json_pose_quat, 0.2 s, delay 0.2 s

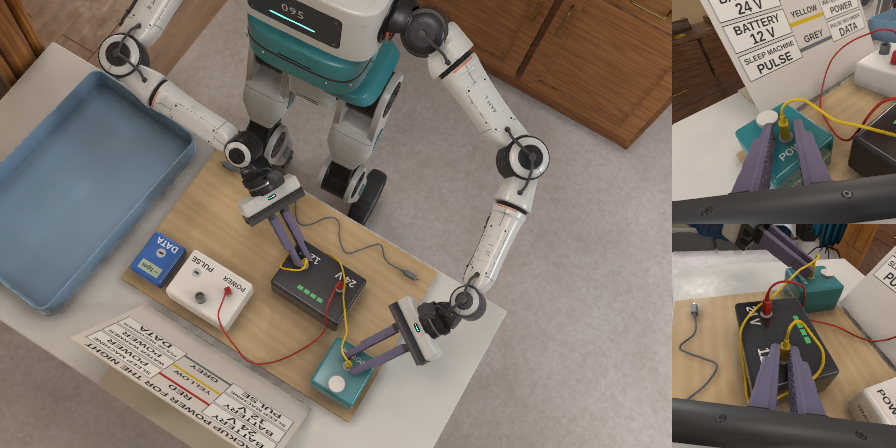R 487 208 919, 40 73 -56, 88 -48 0, 11. L 630 404 919, 71 -56 -43, -62 -78 -1, 24. Base. Camera 929 408 2467, -33 -10 -94, -46 89 6
{"right": {"position": [0.487, 0.208, 0.919], "rotation": [0.240, -0.760, -0.450, -0.402], "gripper": 0.011}, "left": {"position": [0.630, 0.404, 0.919], "rotation": [0.174, 0.798, -0.280, 0.505], "gripper": 0.024}, "base": [0.000, 0.000, 0.000]}

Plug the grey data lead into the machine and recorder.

{"right": {"position": [0.486, 0.207, 0.919], "rotation": [0.239, -0.761, -0.450, -0.402], "gripper": 0.024}, "left": {"position": [0.629, 0.404, 0.919], "rotation": [0.174, 0.798, -0.281, 0.505]}}
